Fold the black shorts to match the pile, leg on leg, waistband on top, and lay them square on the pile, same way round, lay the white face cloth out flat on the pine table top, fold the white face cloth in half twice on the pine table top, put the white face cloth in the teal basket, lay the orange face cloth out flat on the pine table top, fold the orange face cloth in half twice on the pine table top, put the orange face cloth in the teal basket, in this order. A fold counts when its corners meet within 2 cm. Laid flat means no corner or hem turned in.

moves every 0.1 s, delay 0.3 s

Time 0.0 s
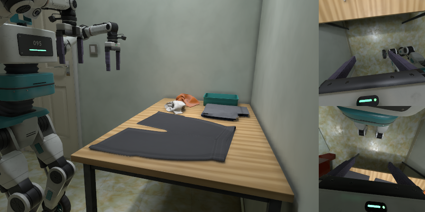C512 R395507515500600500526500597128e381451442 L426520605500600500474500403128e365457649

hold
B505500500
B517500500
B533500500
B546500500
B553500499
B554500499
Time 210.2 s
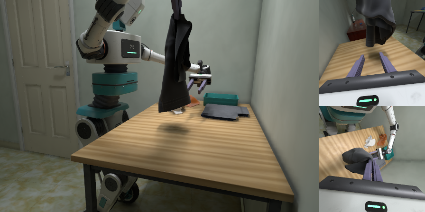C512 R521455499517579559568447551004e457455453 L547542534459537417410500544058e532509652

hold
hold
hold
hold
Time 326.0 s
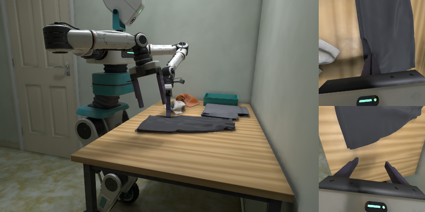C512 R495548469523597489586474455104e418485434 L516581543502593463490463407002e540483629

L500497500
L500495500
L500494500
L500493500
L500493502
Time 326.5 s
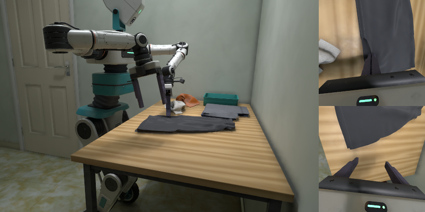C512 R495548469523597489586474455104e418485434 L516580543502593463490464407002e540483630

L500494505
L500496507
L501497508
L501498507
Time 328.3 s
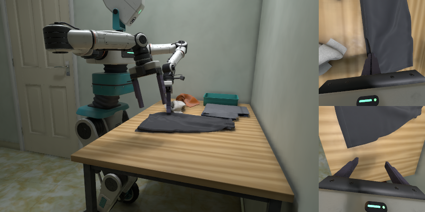C512 R495548469523597489586474455104e418485434 L516577548502593464490464407002e539480636

L500505501
L500504501500500500510
L500502501500500500507
L500500501500500500513
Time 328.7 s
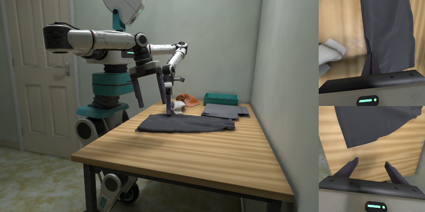C512 R495548469523597489586474455104e418485434 L516579548502593464490464407002e539482635

L500499501
L500497501500500500508
L500496501
L501494501e499493500
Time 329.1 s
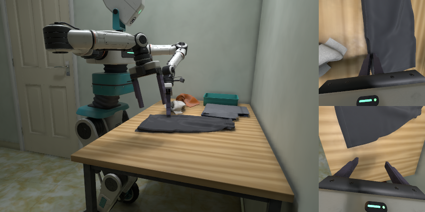C512 R495548469523597489586474455104e418485434 L516580549502593464491464407012e539483636

L501491501e499490502
L500487502500500500509e498489503
L500481502500501500500
L500477503501503499506
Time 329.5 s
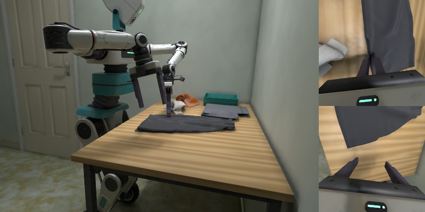C512 R495548469523597489586474455104e418485434 L516578549502593464491464407020e539481636

L500480501502508497500
L500484499503512495505
L500486497503514494500
L500488495503514494506
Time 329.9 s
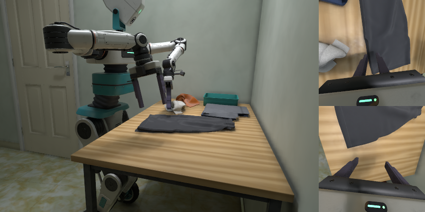C512 R495548469523597489586474455104e418485434 L516569550502593464487465407033e538475639

L499490494504514494500
L499490494504514494505
L500491492503514494500e498486485
L500492492503513494506
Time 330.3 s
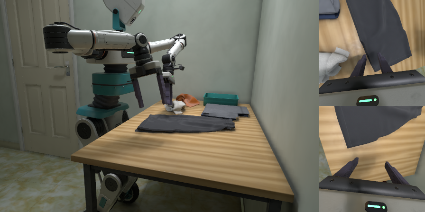C512 R495548469523597489586474455104e418485434 L516563549503595468465471411044e537469636

L499493491503513494500
L499494491503514494505
L500494490503514494500
L500494489503514494506
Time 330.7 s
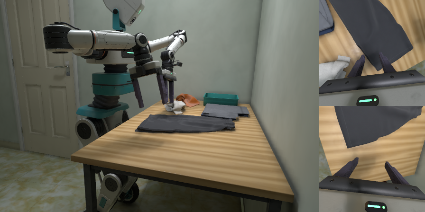C512 R495548469523597489586474455104e418485434 L516560545506596472445480419055e536463629

L499495490503514494500
L499495490503514494505
L499495489503513494500
L500495489503513494506
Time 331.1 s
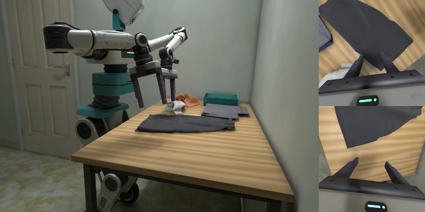C512 R495548469523597489586474455104e418485434 L516557541509596475427489432066e536460622

L500495490503514494500e495492485
L500495490503514494503
L500495490503514494500
L500495490504514495504
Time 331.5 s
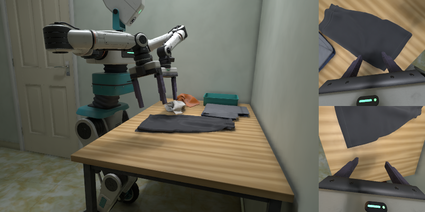C512 R495548469523597489586474455104e418485434 L515555536513596477414499449077e534458615

L501494490504514495500
L500494489504514495504
L501495489504514495500
L501495489505514495503
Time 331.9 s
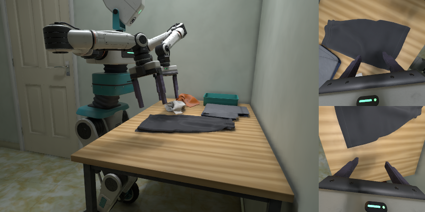C512 R495548469523597489586474455104e418485434 L515553532516596479405509469084e532456609

L501495488505514495500
L501495488504513496504
L502496488504513496500e494497487
L502496487504514495503
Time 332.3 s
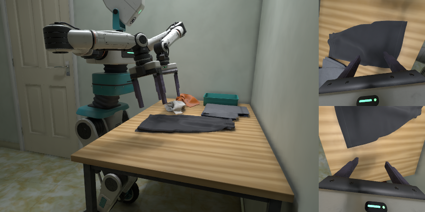C512 R495548469523597489586474455104e418485434 L516550527519596482402518491091e531455603

L502496487504514495500
L502496487504514495504
L502496487504514495500
L501497487504514496500
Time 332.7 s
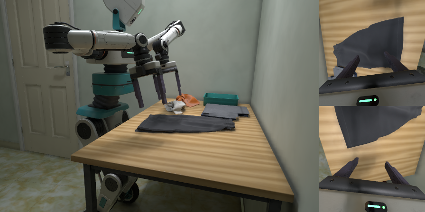C512 R495548469523597489586474455104e418485434 L516548522522596484404524513098e528454597

L501498488504512496500
L502498490503510496503
L502498492502508497500
L501498495501505498500
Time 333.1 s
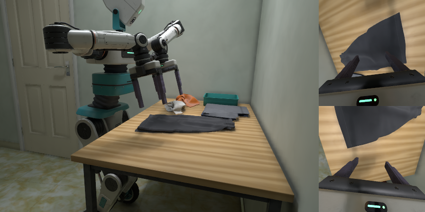C512 R495548469523597489586474455104e418485434 L517547516525596485411529534102e526455592

L500499497
L500500499500501500500
hold
hold
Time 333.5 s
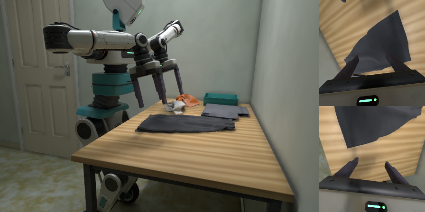C512 R495548469523597489586474455104e418485434 L517546513528595485416531544105e525455588

B500500501
B500500510
B500500526
R501500501 L501500501 B500500544
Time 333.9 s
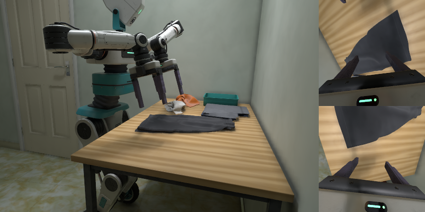C512 R495548469523597489586474455104e418485434 L517546513527595485416531544105e525455588

B500500556
R501500501 B500500562
R501500501500499500500 B500500561
B500500553
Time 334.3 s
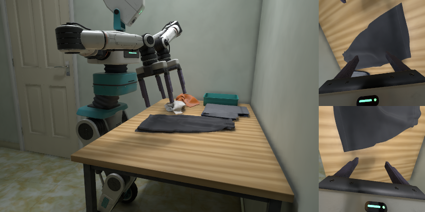C512 R505548476524597492590474464104e428485433 L523546522529595488412531536105e523455595

R500500500500500500500 B500500539
R499500499 B500500522
R499500498
R499500498
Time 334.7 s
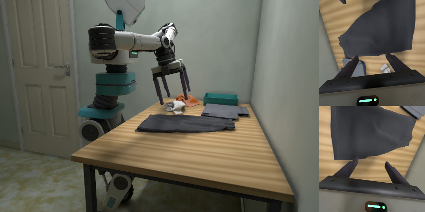C512 R520548491525597496595475480104e453485436 L530546539530595493407531520105e517455612

L500500499
hold
hold
R501503500500500501500 L501503499500500501500
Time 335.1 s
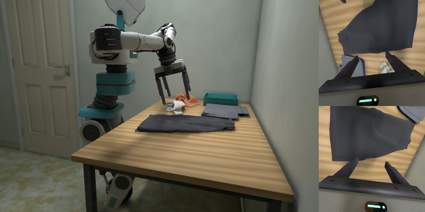C512 R522548493525597497595475482104e458485436 L530546541530595494407531518105e516455616

R502507501500500502500 L501508498500500503500
R503512502500500504500 L502513496501500504500
R504515502501500505500 L504517495501500506500
R505519502501500506500 L504522494502500507500
R505523502501500507500 L504525494502500508500
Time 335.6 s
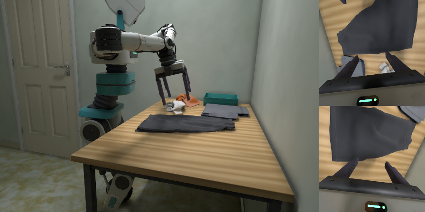C512 R522549493524597497595476482104e459485437 L531548541528596494406529518105e516457615

R504524503501500507500 L503526494501500509500
R504524502501500507500 L503526495501499509500
R503525501501500507500 L502526496501499508500e502521489
R502525501501500506500 L502526497501500508500
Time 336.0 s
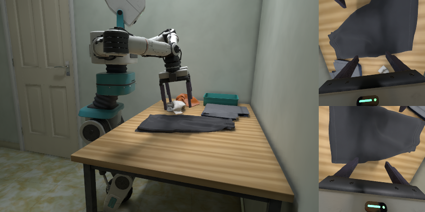C512 R524558494515599498597485482104e465487439 L532557538518598497404519519105e519466611

R501526501501500505500 L501526498501500507500
R501525501500500504500 L500527500501500505500
R500523500500500502500 L500524500
R500519500 L500519500500500500500
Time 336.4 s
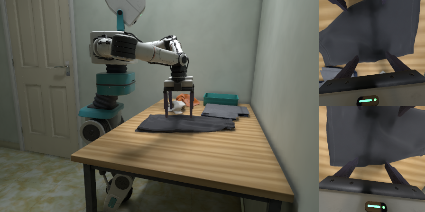C512 R525569495504600500598496482104e471491442 L533568536505600499402505518105e520476607

R500514500 L500514500
R500510500e502499501 L501510500
R500505500e502497501 L501505500
hold
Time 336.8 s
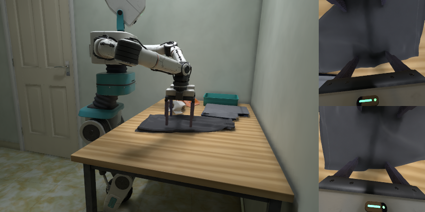C512 R526579495500600500598500482104e473495443 L533579536500600500402500519105e520485605

R500500500
hold
hold
R500501500 L500501500
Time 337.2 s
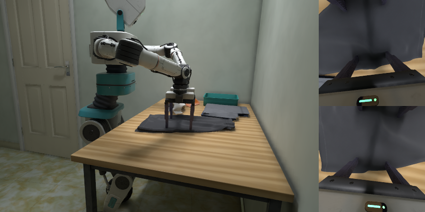C512 R526581495500600500598500482104e474495444 L534581536500600500402500518105e520486605

R500503500 L500503500
R500504500 L500504500
R500504500 L500504500
R500504500 L500504500
hold
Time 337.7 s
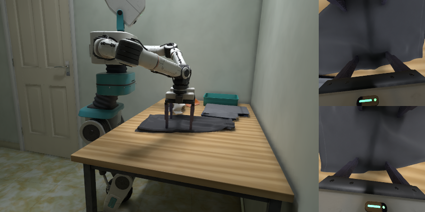C512 R526582495500600500598500482104e474495444 L533582536500600500402500518105e520487605

L500503500
R500502500500500500493 L500504500500500500492
hold
R500503499 L500503500
L500503500500500500504
